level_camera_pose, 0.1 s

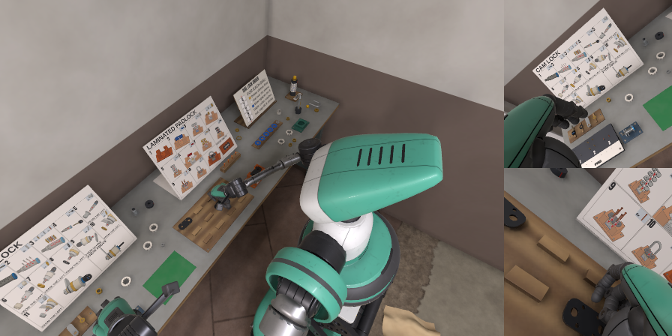R -146 1116 713, 0 100 1, -82 0 57, 26, tips 16 18 106, 16 75 108, 6 43 74, -10 40 66, -22 39 60. L -275 746 157, 0 100 0, 82 0 -57, 96, tips 15 12 123, 21 -106 124, 4 -106 125, -13 -107 122, -28 -104 102. Base. Camera 1127, 0 77 64, 100 0 0
R463779428500600501418500557026t500500500i500500500m500500500r500500500l500500500 L431686289500600500582500443096t500500500i500500500m500500500r500500500l500500500 B500500500

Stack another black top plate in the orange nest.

R464780428500600501418500557026i500501500
